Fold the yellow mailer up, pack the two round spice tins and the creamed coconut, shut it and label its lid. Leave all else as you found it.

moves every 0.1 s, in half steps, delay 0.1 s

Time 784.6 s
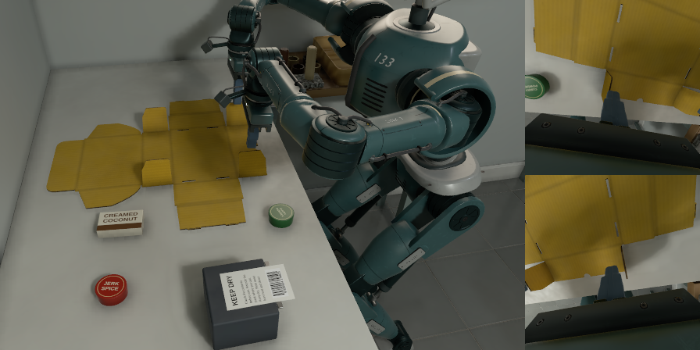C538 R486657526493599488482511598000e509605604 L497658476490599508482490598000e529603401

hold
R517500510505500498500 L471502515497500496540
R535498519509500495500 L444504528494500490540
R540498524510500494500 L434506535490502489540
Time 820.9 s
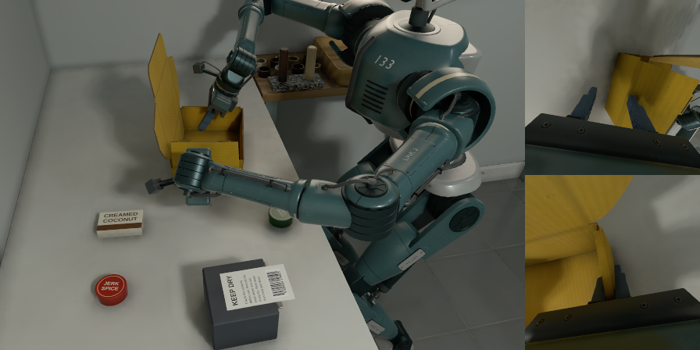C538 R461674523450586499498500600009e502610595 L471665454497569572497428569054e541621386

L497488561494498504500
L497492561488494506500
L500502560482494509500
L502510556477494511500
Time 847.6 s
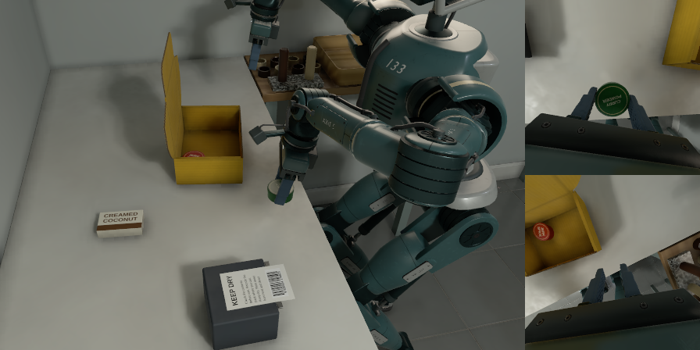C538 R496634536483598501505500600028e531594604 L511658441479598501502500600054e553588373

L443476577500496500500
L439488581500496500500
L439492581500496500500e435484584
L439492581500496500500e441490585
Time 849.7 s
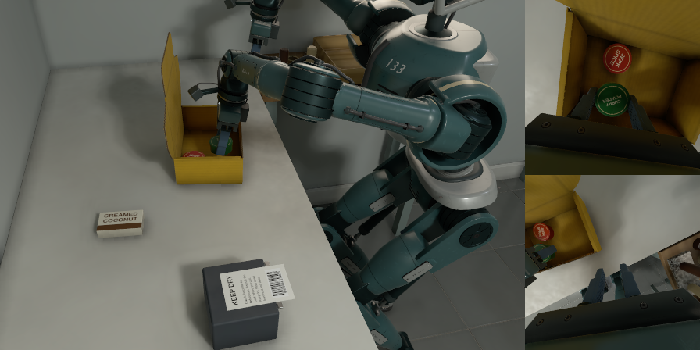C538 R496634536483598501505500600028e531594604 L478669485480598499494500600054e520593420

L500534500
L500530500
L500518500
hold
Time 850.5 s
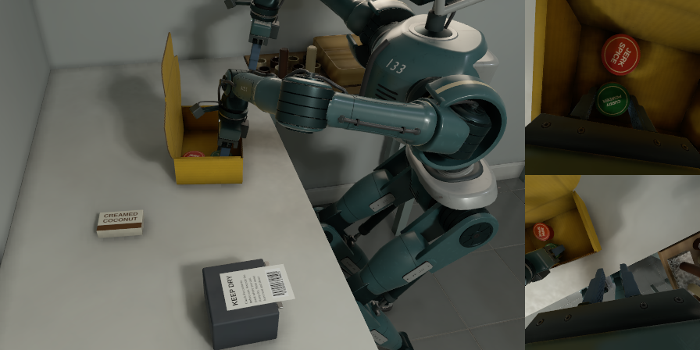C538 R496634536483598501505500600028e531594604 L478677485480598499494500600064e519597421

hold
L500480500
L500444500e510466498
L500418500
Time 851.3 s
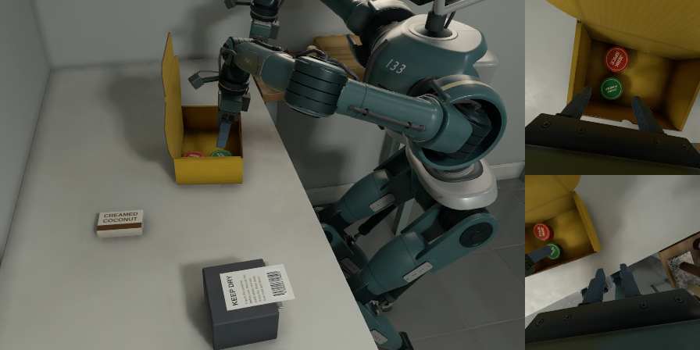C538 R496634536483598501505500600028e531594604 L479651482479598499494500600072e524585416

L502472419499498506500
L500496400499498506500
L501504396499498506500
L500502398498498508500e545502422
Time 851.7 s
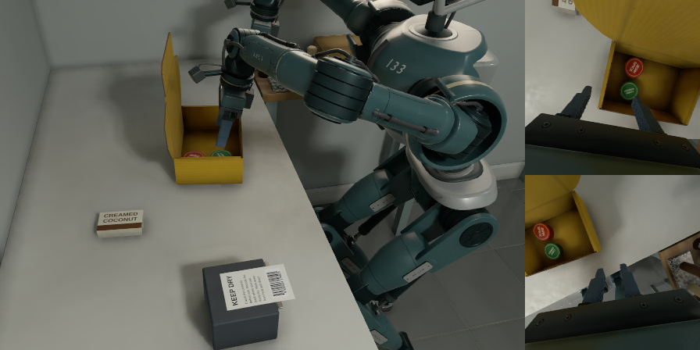C538 R496634536483599501505500600028e531594604 L480648465475597498493500600072e532583399

L500502400498498508500e549504426
L496504398499496506500e547514430
L489504399499496506500e547518434
L469504412498498508500e533520454
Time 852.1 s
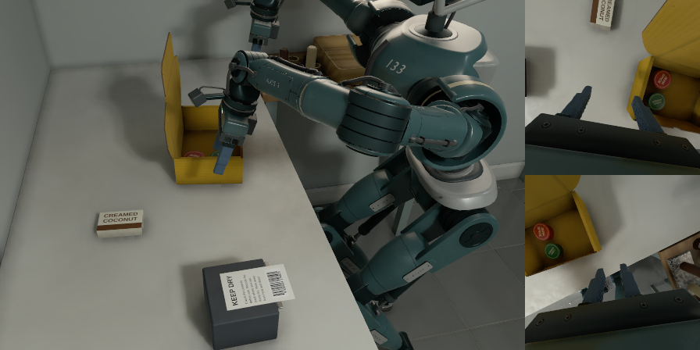C538 R496634536483598501505500600028e531594604 L479649442469595497491500600072e543585383

L441506434498498508500e509518482
L416508457498496508500e481514511
L403510480498498508500e460514532
L397510492499498506500e450518545
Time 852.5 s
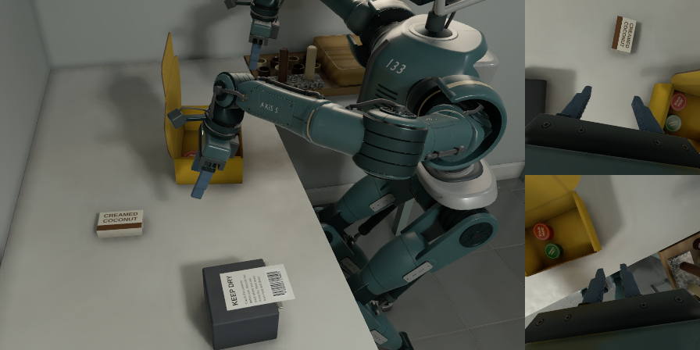C538 R496634536483598501505500600028e531594604 L465650429463593496489500599072e540589383

L396510499499498506500e445522554
L396510499499498506500e447524559
L396508499499498506500
L407520499499498506500
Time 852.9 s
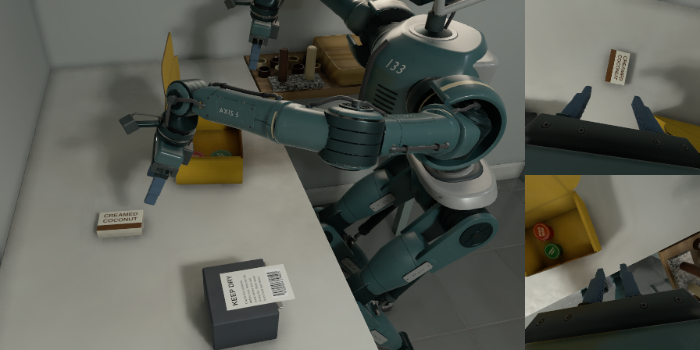C538 R496634536483598501505500600028e531594604 L442652428460592495487500599072e528595396

L426544502499498506500
L453544502
L479522503
hold
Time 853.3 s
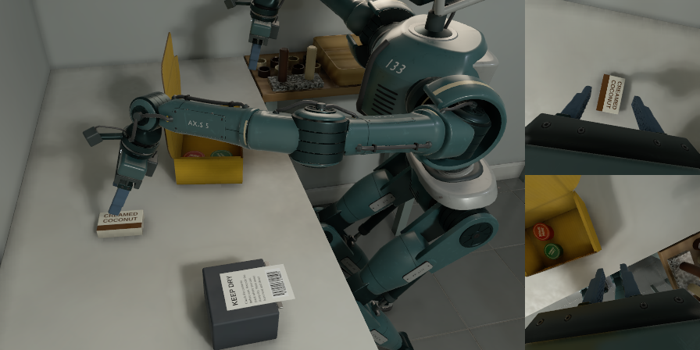C538 R496634536483598501505500600028e531594604 L429660427458590494486500599072e522602405

hold
hold
L500536500499500502507
L501566503
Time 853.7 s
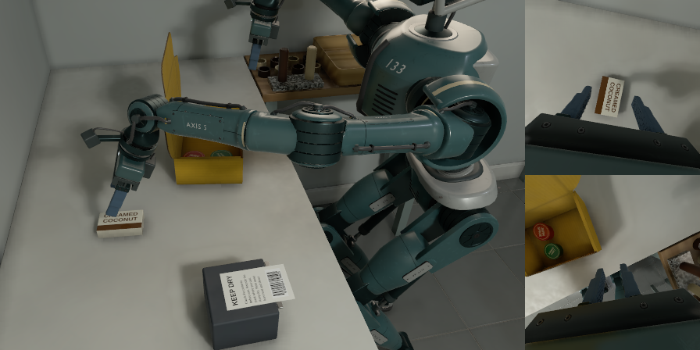C538 R496634536483598501505500600028e531594604 L428660428457590494486500599072e522603404

L501566503e495528502
L499546502e498516504
L499538502e498516504
L500536500e496518505
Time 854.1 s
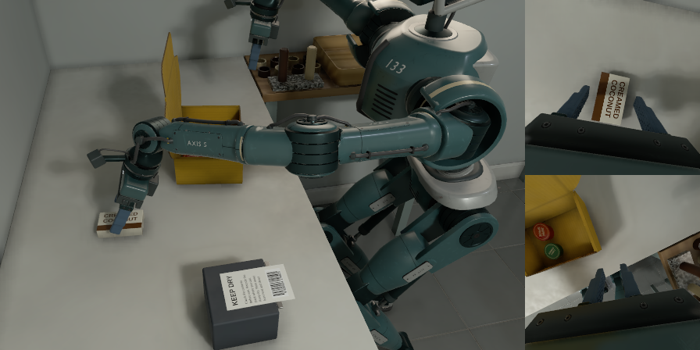C538 R496634536483598501505500600028e531594604 L429673428456590494487500599079e521609405

L501522498e500510500
Le501502498
hold
hold
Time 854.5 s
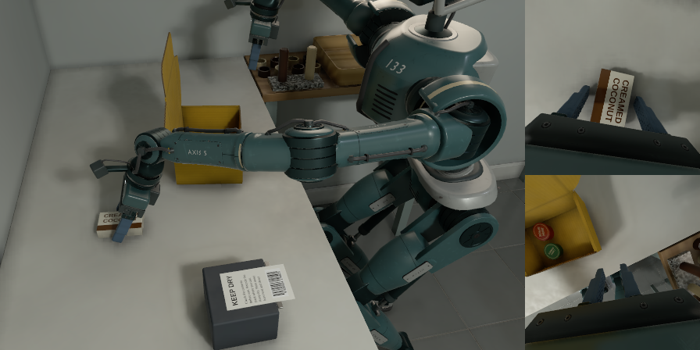C538 R496634536483598501505500600028e531594604 L429677428456590494487500599079e521610405

L500500500500500500497
hold
L500500500500500500497
hold
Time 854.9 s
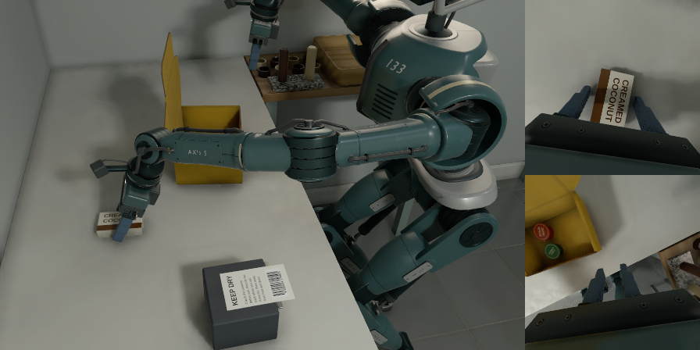C538 R496634536483598501505500600028e531594604 L429677428456590494487500599073e521610405

L500500500500500500497
hold
L500500500500500500497
hold
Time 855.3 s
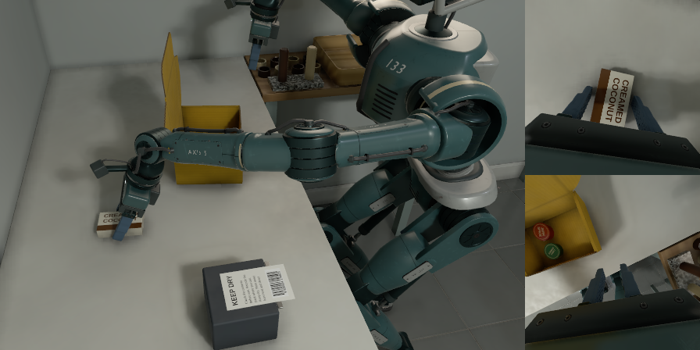C538 R496634536483598501505500600028e531594604 L429677428456590494487500599067e521610405

L500500500500500500497
hold
L500500500500500500497
hold
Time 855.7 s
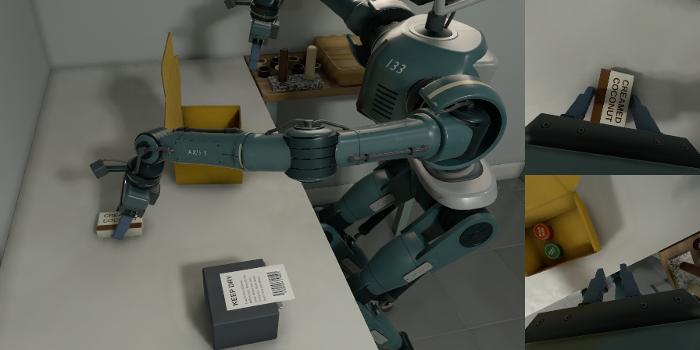C538 R496634536483598501505500600028e531594604 L429677428456590494487500599061e521610405

L500500500500500500497
hold
L500500500500500500497
hold
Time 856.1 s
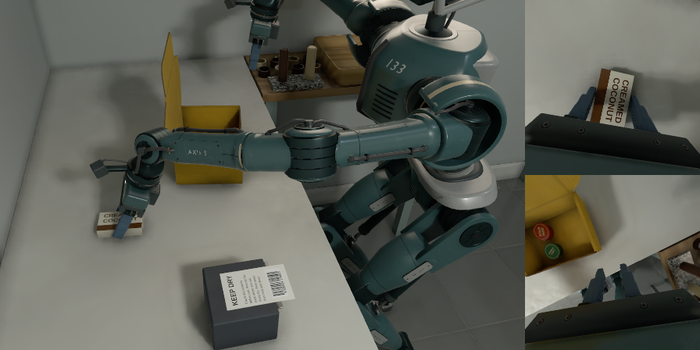C538 R496634536483598501505500600028e531594604 L429677428456590494487500599055e521610405

L500500500500500500497
hold
L500492500
L500458500
L502420501
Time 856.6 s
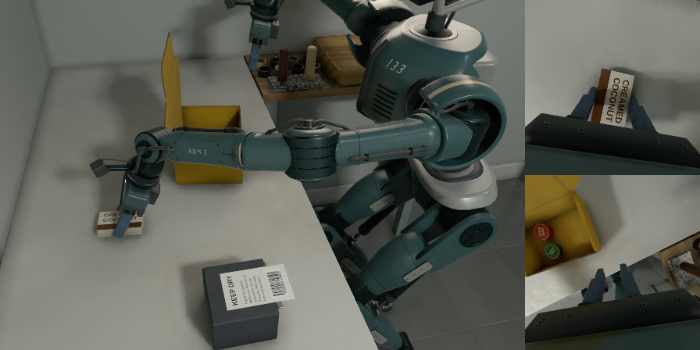C538 R496634536483599501505500600028e531594604 L429671428456590494487500599055e521608405

L517404502501500498500e518448482
L537414502501502498500e526442468
L566438501502502496500e538446449
L592464502501502494500e547454439
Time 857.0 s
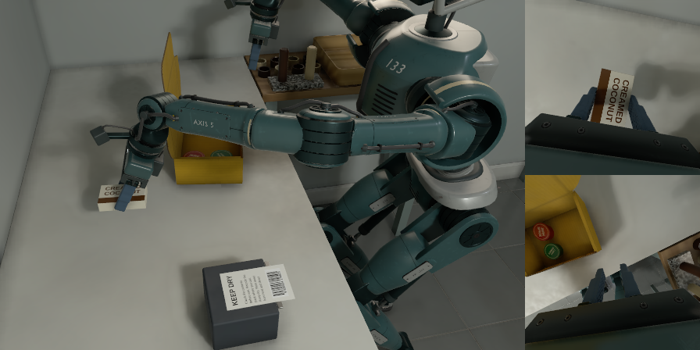C538 R496634536483599501505500600028e531594604 L439655428458591495488500599055e527597397

L606478502501502494500e554464435
L609484504501502494500e553472441
L609486504500502491500e554476448
L606486507500502491500e550480455
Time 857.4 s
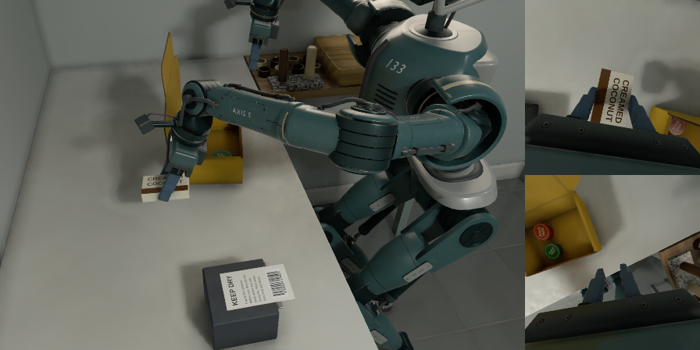C538 R496634536483599501505500600028e531594604 L460651429462592496489500599055e539589384

L599488525502502492500e539482470
L586490548501502494500e520482492
L552496576e486480524
L517502597501502498500e458480555
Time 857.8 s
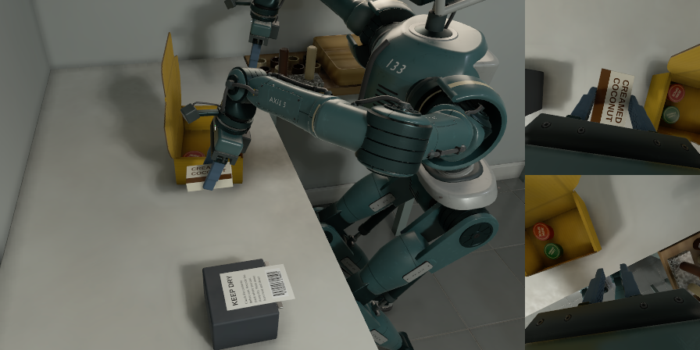C538 R496634536483598501505500600028e531594604 L478649439465594496490500600055e543585383

L497504607500502500500e447484572
L490504608e446490580
L488504608500502500500e450492585
L489504606502502501500e456496586
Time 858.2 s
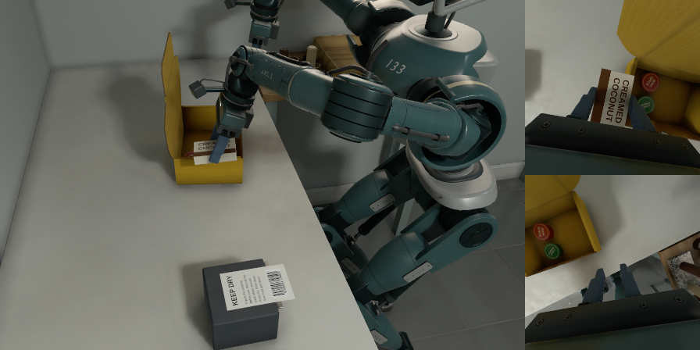C538 R496634536483598501505500600028e531594604 L476650465465594497491500600055e531582400

L489504606501502503500e462500588
L488502608e467502591
L488504608501504503500e471508593
L487504605e477512593
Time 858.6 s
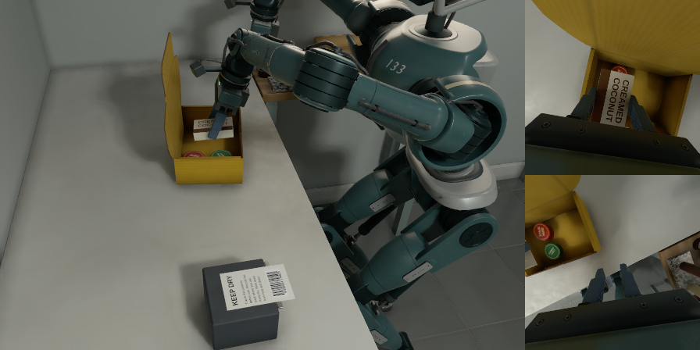C538 R496634536483598501505500600028e531594604 L473651486464593497493500600055e524583421

L487502605e484514597
L489504597499502502500e491516593
L495502560
L499500520
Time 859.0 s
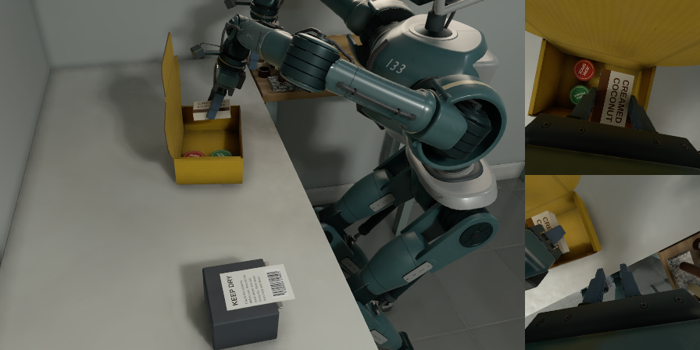C538 R496634536483598501505500600028e531594604 L471652506463593497494501600055e521586439

L498498499502500501500
hold
hold
hold
L498530499
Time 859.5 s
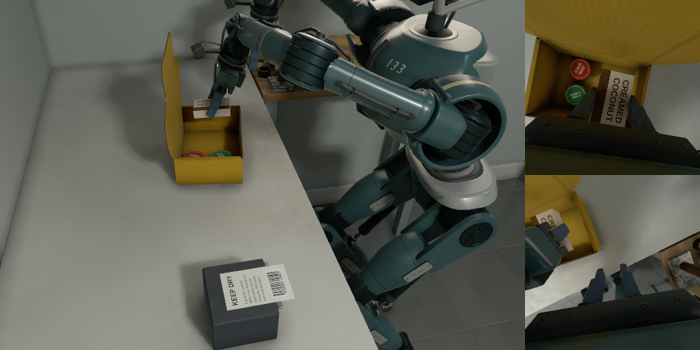C538 R496634536483598501505500600028e531594604 L471652506463593498494500600055e521586439

L498564499
L499578502
L500572500e491530509
L500558500
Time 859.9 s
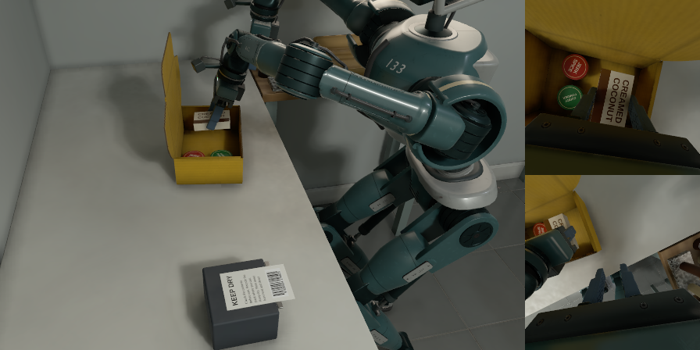C538 R496634536483598501505500600028e531594604 L471665506463593498494500600055e519594440

L500544500
L500534500
L500530500
L500516500
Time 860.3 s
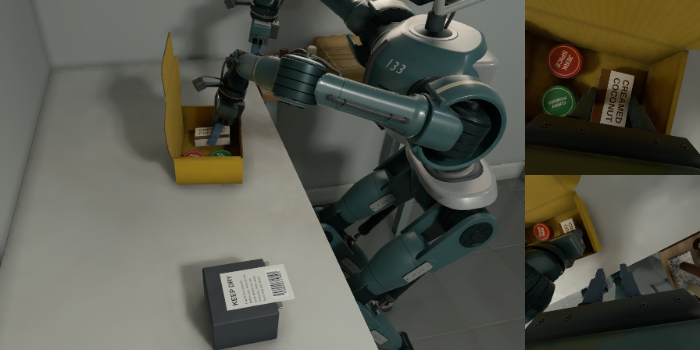C538 R496634536483598501505500600028e531594604 L471675506463593498494500600055e518598441

hold
hold
L500502500500500500518
hold
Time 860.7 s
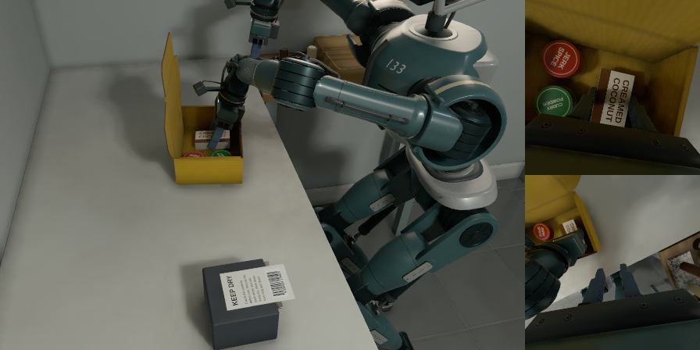C538 R496634536483598501505500600028e531594604 L471676506462593498494500600059e518598441

hold
hold
L500478500
L500442500
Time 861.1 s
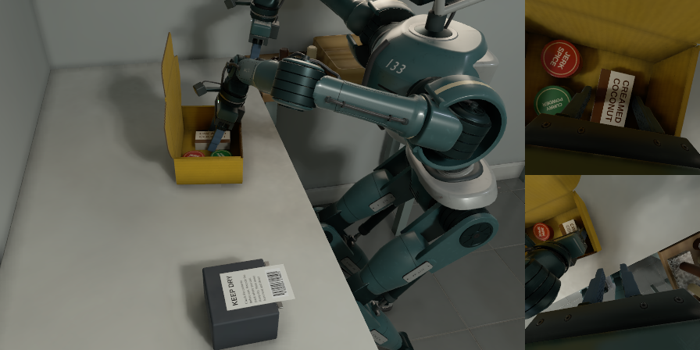C538 R496634536483598501505500600028e531594604 L471676506463593498494500600073e518598441

L503414499e511454490
L504402500e515448492
L510404489501500498500e516450481
L519414469500500496500e518452462
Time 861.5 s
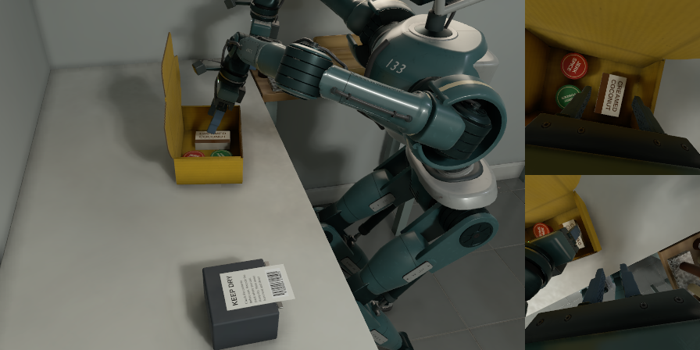C538 R496634536483598501505500600028e531594604 L471657506462593498494500600073e521587438

L529432445501500494500e518458440
L536458422500500491500e518470417
L538474407501500489500e521480406
L538480403501500489500e526486404
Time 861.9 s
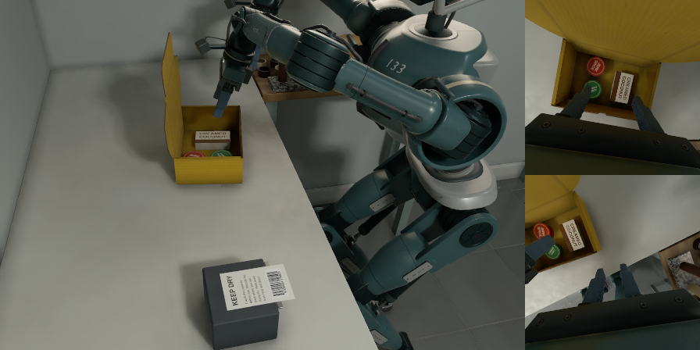C538 R496634536483598501505500600028e531594604 L478644492467594498494500600073e525580421

L541480402498500490500e532490407
L541480402499500488500e537494409
L540480404501500489500e543498412
L540480404501500489500e548502414
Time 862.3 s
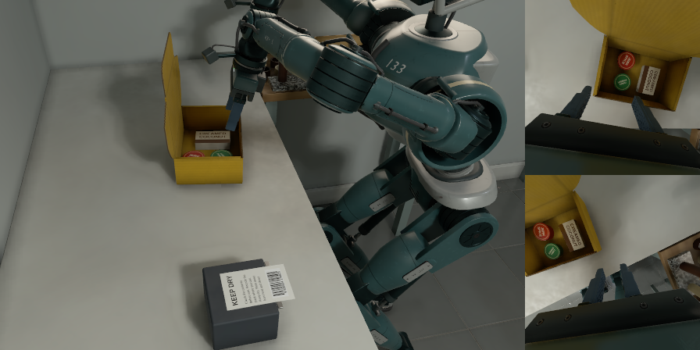C538 R496634536483598501505500600028e531594604 L487639471474597499494499600073e534578400

L532486424500500491500
L515494465
hold
hold
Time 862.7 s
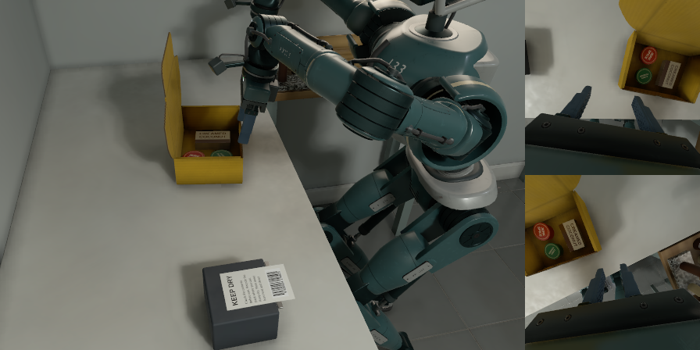C538 R496634536483598501505500600028e531594604 L492636458479598500495499600073e539579392

hold
hold
L498502499
hold
hold
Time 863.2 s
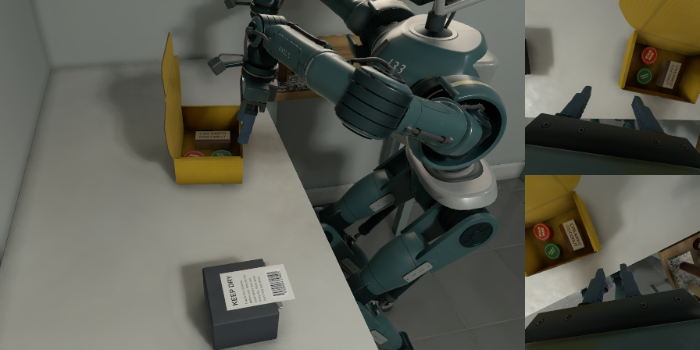C538 R496634536483598501505500600028e531594604 L492636458479598499495500600073e539579392

hold
R482492500497514496507 L487492498500514500497
R464484500494530495500 L473484496500530500500
R458484500495534493500 L469482496500536500500
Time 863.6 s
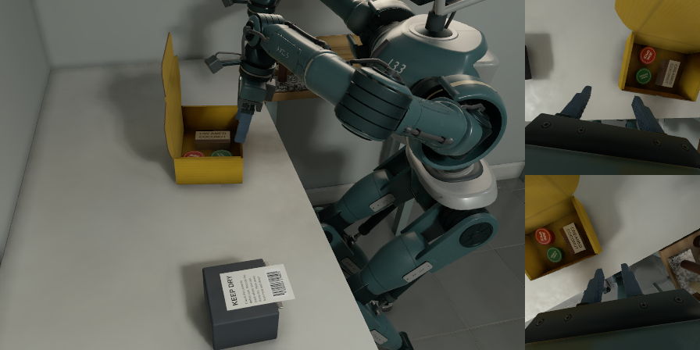C538 R492632536485599501516502599035e530594602 L489635458479598502506499600070e538580392

R459484498495534493500 L469480496500534500497
R459482498495534493500 L469480496500534500500
R458482500494534495500 L470482497500536500497
R456482499494534495500 L470480497500536500500
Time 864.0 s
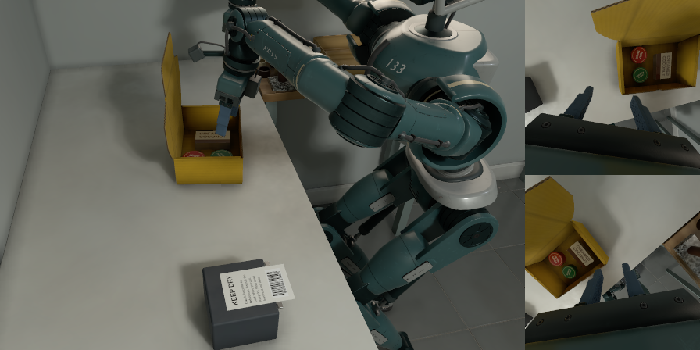C538 R482628536491600499544505589035e526592598 L481630457481598508535499594064e537583392

R459482498494534495500 L470480497500536500497e491502509
R459484498495534493500 L470482497500536500500e489502513
R458484500495534493500 L470482497500534500497e489504513
R456482499492532494500 L469482496500534500500
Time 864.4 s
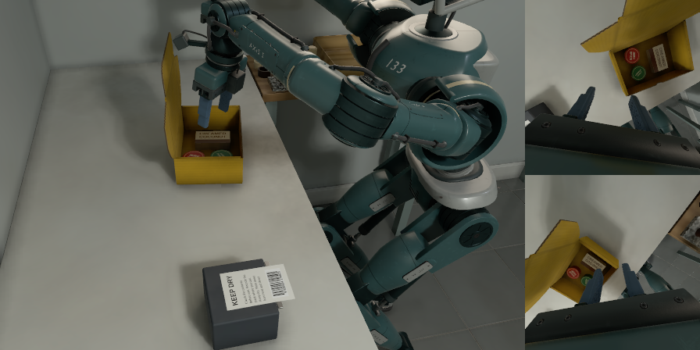C538 R473624535497600496566505575035e522590592 L475626456485598513559499581058e534584394

R457482497492532494500 L469480496500536500497
R459482498494534495500 L470482497500536500500
R459484498495534496500 L470484497500536500497
R461486499495534493500e488488470 L470486497500536500500
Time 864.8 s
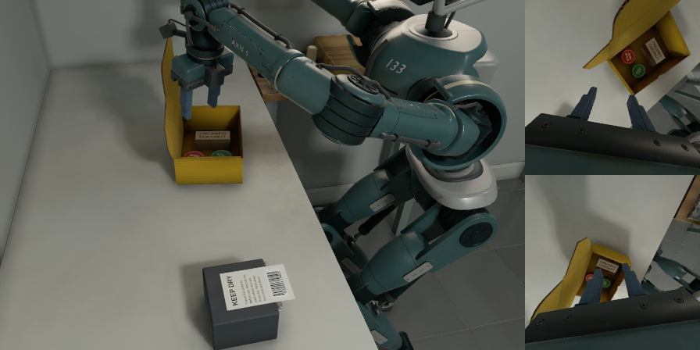C538 R465621535499600492581505558035e519589586 L469622455489598517577498564052e531585398

R461490497495534493500 L470488497500534500497
R464492496494534495500 L468492498502534501500
R467496495494534495500 L468496498502536501497
R466496497494534495500 L468498498500536500500
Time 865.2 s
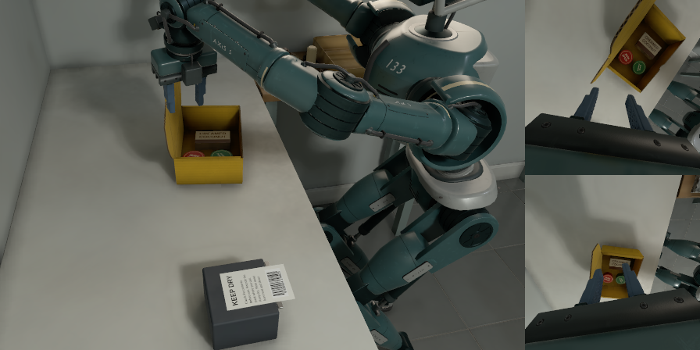C538 R457619534502599487594502534035e516588579 L462620455494598520591497541046e527588405

R466496497494532495500 L467496500500534500497
R467498495494532495500 L469498500499534502500
R470502494494532495500 L471504499499534502497
R478520491495524496500 L479522503500526500500
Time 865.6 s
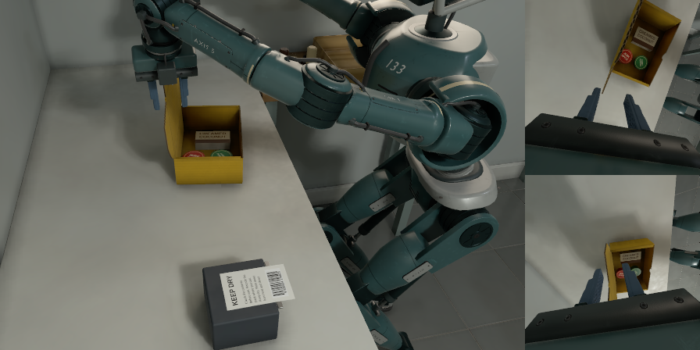C538 R450619533503598481600499510035e513588573 L455620454499598521599497516040e522589416

R485538490497516496500 L485536508500516500497e490512520
R492528494 L491528505
L496508503500502500500
L500500500
